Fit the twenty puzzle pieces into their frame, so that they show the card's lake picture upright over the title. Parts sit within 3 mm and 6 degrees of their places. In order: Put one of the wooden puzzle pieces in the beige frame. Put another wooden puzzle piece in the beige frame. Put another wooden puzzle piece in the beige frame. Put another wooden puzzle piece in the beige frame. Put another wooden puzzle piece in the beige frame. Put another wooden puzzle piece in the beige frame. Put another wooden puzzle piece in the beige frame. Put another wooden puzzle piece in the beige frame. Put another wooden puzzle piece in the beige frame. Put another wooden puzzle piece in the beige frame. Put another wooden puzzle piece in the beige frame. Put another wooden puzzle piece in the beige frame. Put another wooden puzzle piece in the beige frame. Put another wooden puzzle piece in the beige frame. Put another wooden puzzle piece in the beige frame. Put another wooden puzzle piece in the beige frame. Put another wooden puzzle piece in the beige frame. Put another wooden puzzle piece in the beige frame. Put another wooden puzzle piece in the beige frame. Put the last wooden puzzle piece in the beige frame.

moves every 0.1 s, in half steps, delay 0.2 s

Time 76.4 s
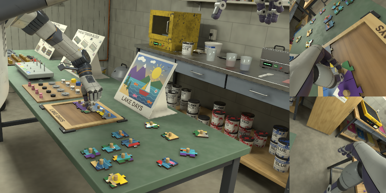C518 R551502408500600500596500527096t515488623i521606624m504606625r487607622l472604602e515477321 L445612547501600497435503576001t516464624i516441625m507455566r490458559l478459554e398519513

Lt500502500i500498500
L500502500t500505500i500496500
L500488500t500511500i499490499m500500502r500501502l500500501
L503472493500502500500t500513501i499491500m500502504r500502503l500500502
L510458472502514499500t500508500m500501505r500502504
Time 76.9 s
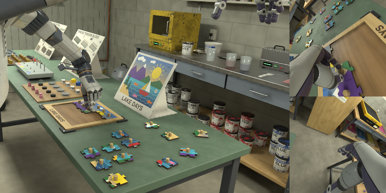C518 R550502408500600500596500527096t515488623i521606624m504606625r487607622l472604602e515477321 L445612547501600497435503576005t515467624i516438625m507455566r490458559l478459554e398518513

L518454444502528499500t500502500m500500505l500500502
L528464413500542500500t500499500m500500502r500500502
L537480390501554502500m500500502r500500502l500500502
L540494381501560502500r500500502
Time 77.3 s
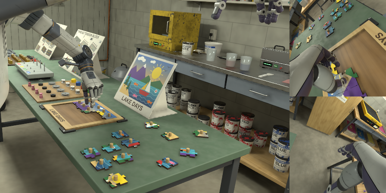C518 R550501408500600500596500527096t515488623i521606624m504606625r487607622l472604602e515477321 L447604540501600498445502584018t515477624i515430625m507457572r490460563l478460556e391512513

L541498378500560500500r500500502
L541500375498560501500
L539500377498562501500l501501501e544512504
L539500377500562500500e558514504
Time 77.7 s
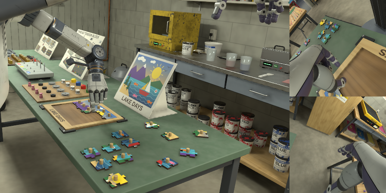C518 R551502408500600500596500527096t515488623i521606624m504606625r487607622l472604602e515477321 L455603516500600499484501599017t515476624i515430625m507457573r490460566l478459558e394513514

L541500378500560500500e569514502
L541500378500560500500l500501501
L539500377500562500500
L539500377499562498500
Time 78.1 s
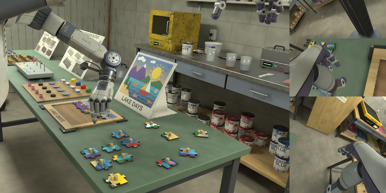C518 R550502408500600500596500527096t515488623i521606624m504606625r487607622l472604602e515477321 L464603491499600500527501596017t515476624i515430625m507457573r490460566l479460559e407516514

L539500377497560499500
L539500377498560501500
L539500377500560500500
L541500375502562499500e628524442
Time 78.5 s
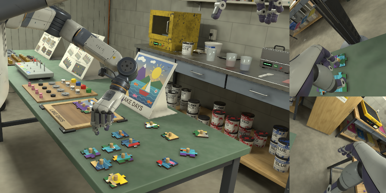C518 R550501408500600500596500527096t515488623i521606624m504606625r487607622l472604602e515477321 L472603466499600499565501576017t515476624i515430625m507457573r490460566l478461560e428522510

L541500378500560500500e629518430
L541502378500560500500
L537506383500558500500
L532516398499550498500
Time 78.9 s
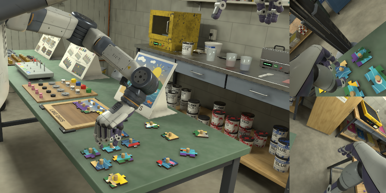C518 R551502408500600500596500527096t515488623i521606624m504606625r487607622l472604602e515477321 L481603441499600500591501542017t515476624i515430625m507457573r490460566l478461560e454526497

L525524423499538498500
L514526457499522498500
L504520485
L499514498500502500500
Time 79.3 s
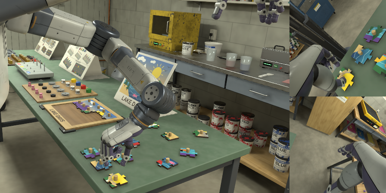C518 R551502407500600500596500527096t515488623i521606624m504606625r487607622l472604602e515477321 L487607422500600500599500511017t515476624i515430625m507457573r490460566l478461560e468531481

hold
hold
hold
L502508499t500495500i500505500
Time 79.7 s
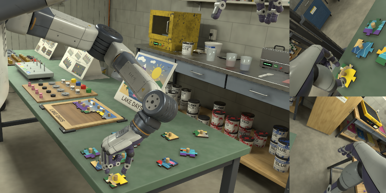C518 R550501408500600500596500527096t515488623i521606624m504606625r487607622l472604602e515477321 L487609422500600500600500509017t515476624i515430625m507457573r490460566l478461560e469532480

L502518499
L502524499t500495500i500505500
L502522499t499496500i500505500
Lt499496500i500505500m499500501
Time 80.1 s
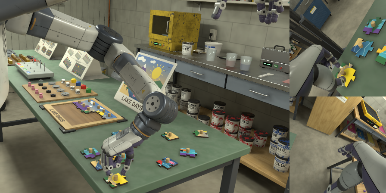C518 R550502408500600500596500527096t515488623i521606624m504606625r487607622l472604602e515477321 L487611421500600500600500509011t516472624i515434626m507457573r490460566l478461560e469533479

Lt500496500i501506500
L500500500t500496500i500506500
Lt500496500i500506500
Lt500498500i500501500
